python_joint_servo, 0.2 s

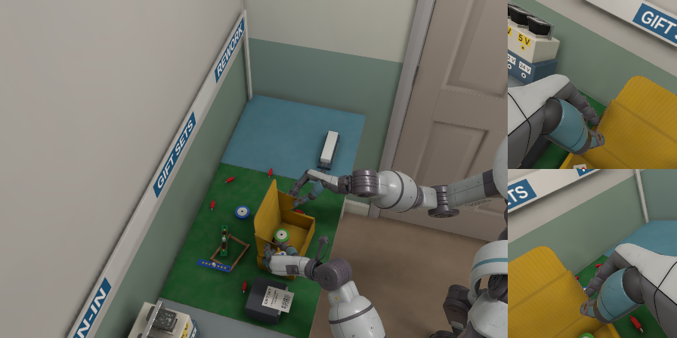R joints 51 13 -29 120 -3 -76 95, 760 14 173, 52 65 -56, 78 -63 0, 8, tips 26 40 155, 29 73 157, 6 65 154. L joints 43 42 -18 126 15 -65 105, 746 224 175, 59 -59 -55, -71 -70 -1, 10, tips 26 -41 155, 30 -77 158, 6 -64 153. Torso joints 432. Camera 378 974 1686, 30 -53 -79, -90 -43 -5
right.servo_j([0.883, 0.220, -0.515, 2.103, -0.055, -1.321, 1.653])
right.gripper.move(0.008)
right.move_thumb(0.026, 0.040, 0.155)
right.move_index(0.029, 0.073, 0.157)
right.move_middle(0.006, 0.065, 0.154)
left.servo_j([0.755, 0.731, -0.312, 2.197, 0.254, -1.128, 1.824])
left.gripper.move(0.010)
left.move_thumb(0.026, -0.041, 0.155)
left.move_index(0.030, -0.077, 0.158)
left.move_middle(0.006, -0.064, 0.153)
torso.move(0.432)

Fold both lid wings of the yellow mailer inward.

right.servo_j([0.892, 0.225, -0.527, 2.095, -0.014, -1.298, 1.632])
right.gripper.move(0.000)
right.move_thumb(0.023, 0.044, 0.153)
right.move_index(0.029, 0.070, 0.155)
right.move_middle(0.006, 0.066, 0.153)
left.servo_j([0.768, 0.738, -0.327, 2.189, 0.294, -1.094, 1.794])
left.gripper.move(0.003)
left.move_thumb(0.023, -0.045, 0.153)
left.move_index(0.030, -0.070, 0.156)
left.move_middle(0.006, -0.066, 0.153)
